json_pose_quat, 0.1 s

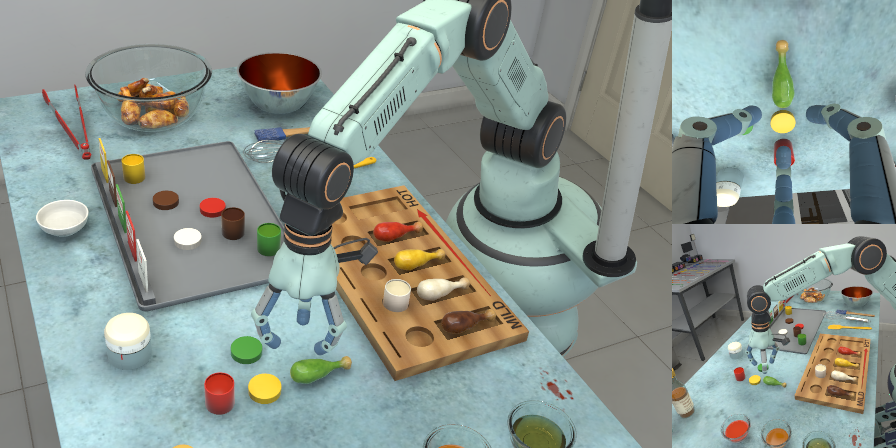R 505 278 93, 5 7 -100, 50 86 8, 54, tips 0 -35 146, 30 17 146, -30 17 146. Base. Camera 822 978 871, -36 -71 -61, -91 41 7
{"arm": {"position": [0.505, 0.278, 0.093], "rotation": [0.016, 0.262, 0.964, 0.040], "gripper": 0.054, "thumb": [0.000, -0.035, 0.146], "index": [0.030, 0.017, 0.146], "middle": [-0.030, 0.017, 0.146]}, "base": [0.000, 0.000, 0.000]}

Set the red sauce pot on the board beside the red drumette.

{"arm": {"position": [0.557, 0.278, 0.091], "rotation": [0.023, 0.262, 0.963, 0.051], "index": [0.031, 0.017, 0.146], "middle": [-0.031, 0.017, 0.146]}}
